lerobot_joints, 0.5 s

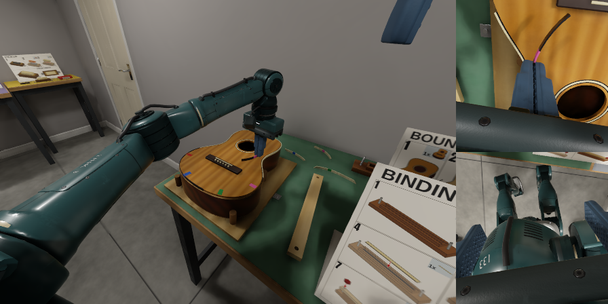R joints 161 25 -105 88 -27 109 -114, 272 -94 467, 0 0 -100, 0 -100 0, 110. L joints 90 10 -74 54 80 -103 15, 585 76 150, 0 0 -100, 47 88 0, 1. Torso joints 373. Base. Camera 114 27 460, 79 26 -56, 31 -95 0
{"right_j1.pos": 160.7, "right_j2.pos": 25.1, "right_j3.pos": -104.9, "right_j4.pos": 88.1, "right_j5.pos": -26.5, "right_j6.pos": 109.2, "right_j7.pos": -114.3, "right_grip.pos": 100, "left_j1.pos": 89.9, "left_j2.pos": 9.9, "left_j3.pos": -73.5, "left_j4.pos": 54.4, "left_j5.pos": 80.2, "left_j6.pos": -103.3, "left_j7.pos": 15.4, "left_grip.pos": 1, "t1.pos": 372.5, "forward.pos": 0.0, "left.pos": 0.0, "turn_left.pos": 0.0}

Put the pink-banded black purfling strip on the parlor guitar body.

{"right_j1.pos": 160.7, "right_j2.pos": 25.1, "right_j3.pos": -104.9, "right_j4.pos": 88.1, "right_j5.pos": -26.5, "right_j6.pos": 109.2, "right_j7.pos": -114.3, "right_grip.pos": 100, "left_j1.pos": 89.6, "left_j2.pos": 18.0, "left_j3.pos": -78.3, "left_j4.pos": 81.5, "left_j5.pos": 88.1, "left_j6.pos": -101.5, "left_j7.pos": 47.7, "left_grip.pos": 0, "t1.pos": 372.8, "forward.pos": 0.0, "left.pos": -0.2, "turn_left.pos": 0.0}
